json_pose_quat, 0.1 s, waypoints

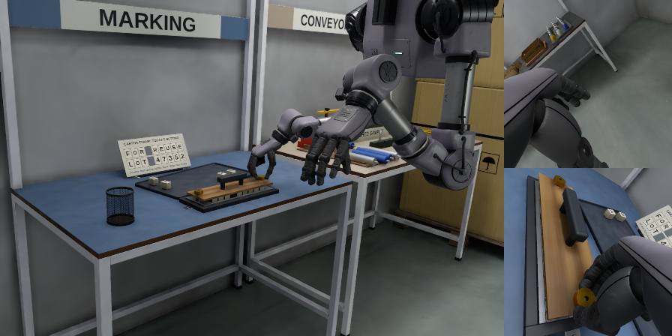R 308 -356 53, 0 1 -100, 99 -12 0, 20, tips 15 29 124, 22 64 125, 5 65 125, -12 42 56, -28 39 51. L 380 330 260, 1 0 -100, -91 -42 -1, 96, tips 15 12 123, 26 -105 124, 5 -106 125, -16 -106 122, -40 -102 103. Base. Camera 773 1148 501, -26 -93 -26, -96 26 5
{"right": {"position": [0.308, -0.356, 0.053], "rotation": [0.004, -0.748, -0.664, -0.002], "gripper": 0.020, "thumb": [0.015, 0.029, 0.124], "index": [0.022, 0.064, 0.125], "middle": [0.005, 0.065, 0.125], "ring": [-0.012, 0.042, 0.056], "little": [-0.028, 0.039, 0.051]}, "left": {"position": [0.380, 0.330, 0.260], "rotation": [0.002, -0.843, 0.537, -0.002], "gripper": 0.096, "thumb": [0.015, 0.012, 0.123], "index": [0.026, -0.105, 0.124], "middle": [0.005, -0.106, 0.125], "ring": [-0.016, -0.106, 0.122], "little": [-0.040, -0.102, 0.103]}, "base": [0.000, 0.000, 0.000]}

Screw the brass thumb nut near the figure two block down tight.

{"right": {"position": [0.308, -0.355, 0.053], "rotation": [-0.001, -0.890, -0.455, 0.002], "gripper": 0.006, "thumb": [0.017, 0.047, 0.118], "index": [0.021, 0.057, 0.123], "middle": [0.005, 0.054, 0.121], "ring": [-0.011, 0.041, 0.056], "little": [-0.027, 0.039, 0.051]}, "left": {"rotation": [0.002, -0.842, 0.539, 0.000]}}
